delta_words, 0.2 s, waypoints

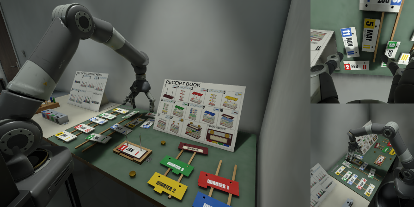R -91 349 885, -1 100 -1, -86 0 51, 108, tips 0 -66 177, 30 125 157, 0 65 178, -30 124 157. Base. Camera 449, -1 35 94, 100 3 0

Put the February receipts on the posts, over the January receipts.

R right 31 down 18 away 43 tipaway 1 ccw 2 open 1t500500500i500500500m500501500r500500500 B500500500
